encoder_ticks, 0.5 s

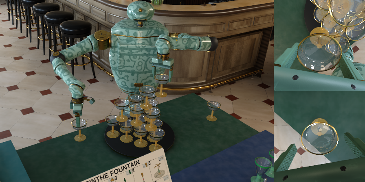R joints 70 62 -79 98 104 -94 -27, 464 -360 136, -1 0 -100, 100 3 -1, 110. L joints 114 32 -89 111 146 -118 88, 417 114 386, 0 3 -100, -50 -86 -2, 87. Torso joints 327. Base. Camera 1974 -118 1136, -88 5 -47, 4 100 3
2843,2749,1146,3159,3227,978,1741,110,3341,2416,1036,3306,3705,708,3053,87,327,0,0,2048

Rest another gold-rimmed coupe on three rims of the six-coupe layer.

2844,2748,1145,3160,3226,977,1742,110,3366,2254,1041,3265,3707,758,3145,84,327,0,0,2048
